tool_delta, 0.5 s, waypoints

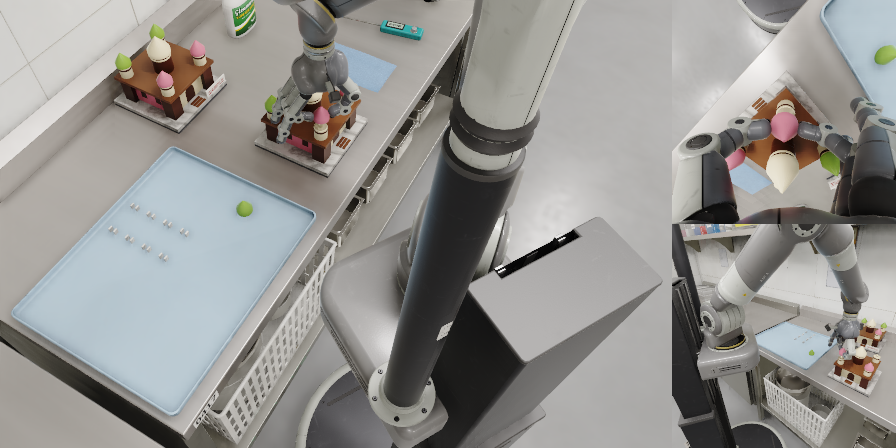R -21 885 880, 2 100 0, -96 2 -27, 30, tips 0 -27 158, 30 95 176, 0 26 160, -30 95 177. Base. Camera 1031, 1 83 56, 100 -1 0

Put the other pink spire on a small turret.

R500502525499500500485t500504498i500500500m500493498r500500500 B500500500
